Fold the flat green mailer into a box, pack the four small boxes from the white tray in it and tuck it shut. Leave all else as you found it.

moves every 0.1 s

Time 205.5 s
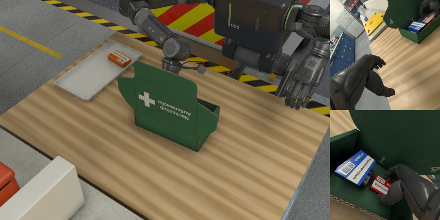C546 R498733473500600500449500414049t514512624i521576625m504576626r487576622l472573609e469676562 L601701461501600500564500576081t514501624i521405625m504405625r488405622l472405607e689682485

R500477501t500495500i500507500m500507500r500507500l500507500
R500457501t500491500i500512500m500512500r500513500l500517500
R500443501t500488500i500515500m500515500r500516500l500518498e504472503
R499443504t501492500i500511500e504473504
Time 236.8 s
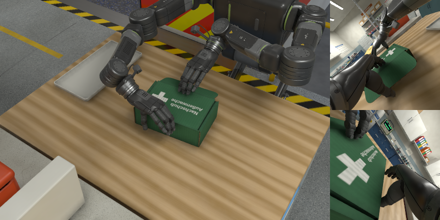C546 R493726450520592465586467462085t515497625i521596625m504597625r487597622l472597606e480691547 L521721494474591467557542571090t515505625i521401626m504400626r488400622l473402605e597677467

R504502508 L500508499486500512500
L500507496488500510500
L498503493491501507500e499501501
L497499491494500504500e501496500
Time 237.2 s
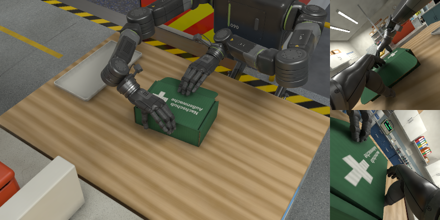C546 R494727452520591465586467462085t515497624i521597625m504597625r487597622l472597606e478692550 L519723492464581454551558563090t515505624i521401626m504400626r488400622l473402605e594680467

L496492490496500503500
L496489490496501503500
L496486490496503503500
Ri502501500 L495485491496504502500t500497501
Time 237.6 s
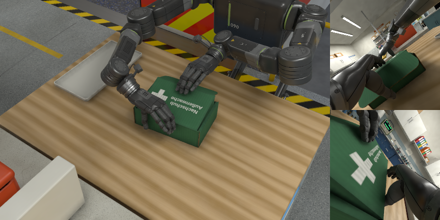C546 R494727451520591465586467462084t515497624i520596625m504597625r487597622l472597606e478692549 L518719488460578451550563559094t515509623i521401626m504400626r488400622l473402605e596677467

L494484491498506499500t500495501
R502499502 L493483491500507496500
Rt501499500 L491484490503509493500t500493502e521481495
Ri503500500 L489485490504511490500t499492502
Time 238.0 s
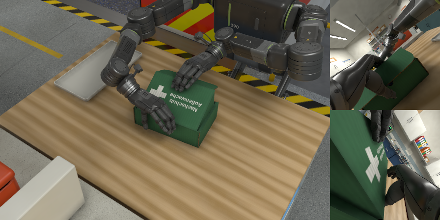C546 R494727451520592465586466462085t515497624i520597625m504597625r487597622l472597606e478692549 L515714485460580456560559554095t516509624i521398625m504400625r488400622l473402605e602672465

L488486490504514488500i500501500
L487488490504516487500t499492502i500504501m500501500
L487493490504516487500i501506501
Ri503501500 L486497491504516486500t498492501i502509502m501503500
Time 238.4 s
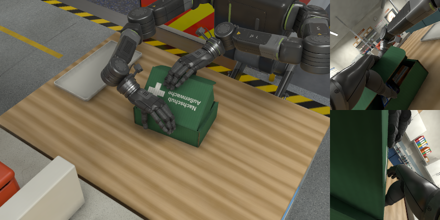C546 R494726451520592465586467461085t514496624i520596625m504597625r487597622l472597606e478692549 L511709482465587465576548544096t518509624i518392622m503397625r488400622l473402605e609665464

Rt501501500 L486501493503516485500t496491501i503513503m502505500e506485503
Ri504502500 L487504496503516484500t495490502i504516505m502506501e501486504
Rt502501500 L489506500501517485500t493488502i506518505m502507501
L491510504500518486500t490488503i508520506m503508502
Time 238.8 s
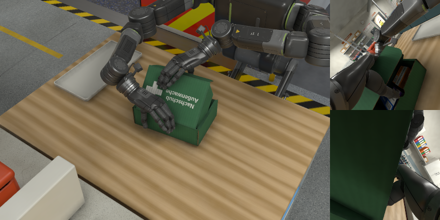C546 R493725451520591464586466461085t515497624i520596626m504597625r487597622l472597606e478691549 L507707481471591470587538531096t524511623i514391621m501397624r488400622l473402605e611660465

Ri505503499 L493511504500515489500t489485503i510523506
L496508503t488486502i509522505m503506501
L500502503501505495500t490489501i505516503m501500500
Lt491492500i503509501m499497499
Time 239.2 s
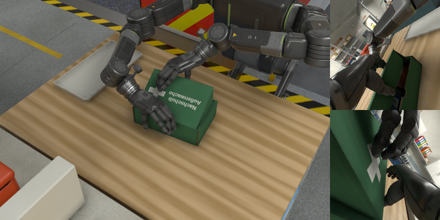C546 R494727452520592465586466462086t516497624i524598625m504597625r487597622l472597606e478692550 L505710481475593473592531522080t514501625i523409627m505404626r488400622l473402605e611660465

Rt499500500i500500501 Lt492494500i502506501m499496499
R501498501500500500500i499500501 Lt494496500i501504501
Ri499499500 Lt495497500i501502501
Ri499499500 L498503503501502495500t496498500i501501500
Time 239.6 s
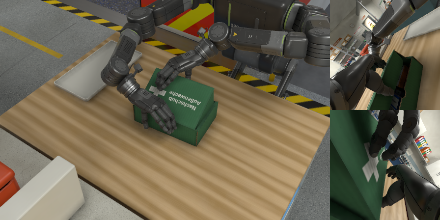C546 R494726452520592465586466462085t515497624i522597625m504597625r487597622l472597606e478692550 L506710482476593473593530521082t512501625i523408627m504401625r488400622l473402605e611660466

Ri499499500 L496506506501502492500t497499500i500499500
L497508508502502490500t498499500i500497500
L499509509502501490500t498499500i500497500
L502508509502501491500t498498500i501498499
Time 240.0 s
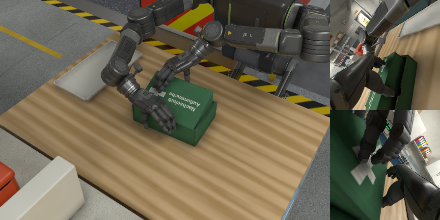C546 R494726452520592465586466462085t515497624i521596626m504597625r487597622l472597606e478692549 L506712484486596476596519521087t514505625i521404627m504401625r488400622l473402605e607658467

L503507510501501491500t498498500i501498499
L503507511501501491500
L503508511502501489500e488493507
Ri500500499 L502509508503501487500i503502500
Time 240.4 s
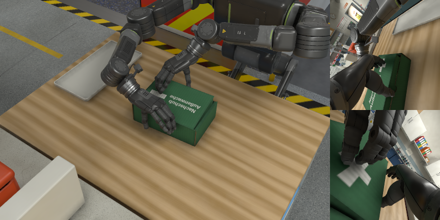C546 R494726452520592465586466462085t515497624i521597626m504597625r487597622l472597606e478692549 L507715487497598478597508521088t512503625i520399625m504401625r488400622l473402605e603656469

L501509505503501485500t500499500
R501499501 L500507504502501489500t502502500
Ri500501500 L500504503501500494500t503503499i501503501
Li501503501
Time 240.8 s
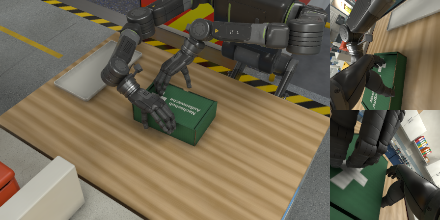C546 R494726452520592465586466462085t515497624i521597625m504597625r487597622l472597606e478692550 L507717489508598480598496521089t514505624i521400625m504401625r488400622l473402605e599655472

L502502501
Lt501501500
hold
Li501504501
R497492501500501500500t500496500i500504501m500504500r500505500l500504498 L504492500t500503500i501503502m500496500r500496500l499496498
R490477501500504500500t500491499i500506500m500510500r500508500l500507496 L510473500t500506499i502497500m500493500r500493500l499494497
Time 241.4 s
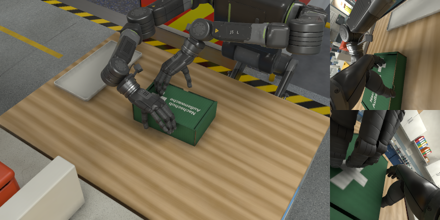C546 R494726452520592465586466462087t515496624i521599625m504598625r487598622l472598606e478691549 L507717489509598481598496521092t515507624i522400625m504400625r488399622l473401605e599655472

R482462504500509500500i500506499m500509500r500508500e489479512 L521459495500499499500i501496499
R480457512500514500500i500504499r500505500e478475526 L536461487500496500500i499494498e537482496
R479460519500517500500 L548472480500494500500e547488492
R479464523500518500500 L553478477500493500500e552492492
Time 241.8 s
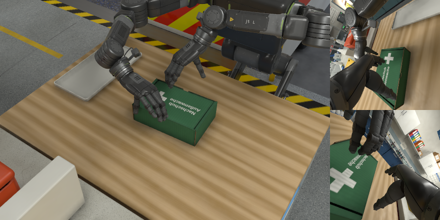C546 R486712455514592463579466448096t515488623i521605625m504606626r487607622l473601604e471683558 L519704484510598481597495525096t515512623i522395624m504394625r488393622l472396602e612648470

R478469528500518500500 L553479476500494500500e554495494
R477477536500518500500 L553480476500494499500
R476482543499518500500 L553479476500494499500
R476485547500518500500 L554479477500494499500
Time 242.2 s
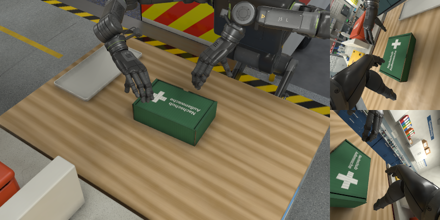C546 R476702468505591460564466431096t515488623i521606624m504606626r487607622l473601604e461676578 L539696475511598482594495533096t515512623i521395624m504394625r488393622l472396602e633647469

R476485547500518500500 L545482481500495500500
R476485546500518500500 L526489489
R476486545500518500500e496488553
R475486545500517500500e499488550 L500499500
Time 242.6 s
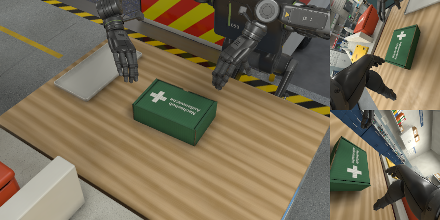C546 R466697485495591459545466418096t515488623i521606624m504606626r487607622l473601604e458672600 L551691470512598482593496537096t515512623i521395624m504394625r488393622l472396602e645650469

R479488538500514500500
R488492522501509500500
R498497507501503500500
hold
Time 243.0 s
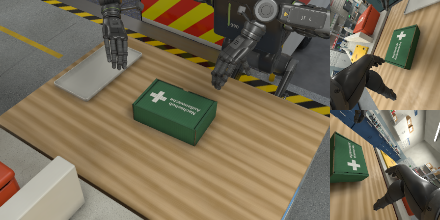C546 R460694495489591461534466412096t515488623i521606624m504606626r487607622l473601604e458670611 L551691470512598482593495537096t515512623i521395624m504394625r488393622l472396602e645650469

hold
hold
R501498501
R501497501
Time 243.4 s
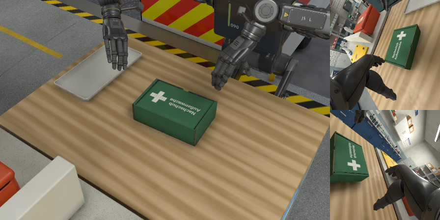C546 R461694495489591461534466412096t515488623i521606624m504606626r487607622l473601604e458670611 L551692470512598482593495537096t515512623i521395624m504394625r488393622l472396602e645650469

hold
hold
R501499500
L501498501
hold
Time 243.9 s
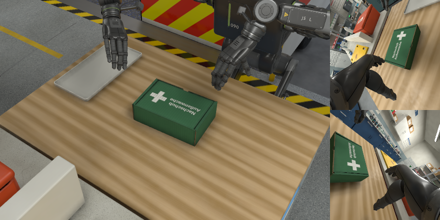C546 R460694495489591461534466412096t515488623i521606624m504606626r487607622l473601604e458670611 L551692470512598482593495537096t515512623i521395624m504394625r488393622l472396602e645650469

hold
hold
hold
hold
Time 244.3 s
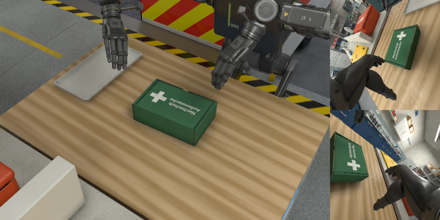C546 R460694495489591461534466412096t515488623i521606624m504606626r487607622l473601604e458670611 L551691470512598482593495537096t515512623i521395624m504394625r488393622l472396602e644649469

hold
hold
hold
hold
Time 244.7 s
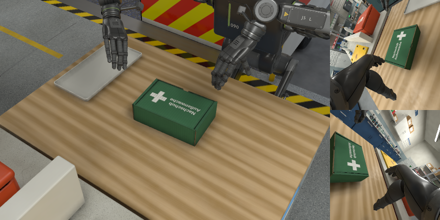C546 R460694495489591461534466412096t515488623i521606624m504606626r487607622l473601604e458670611 L551691470512598482593495537096t515512623i521395624m504394625r488393622l472396602e644649469

done
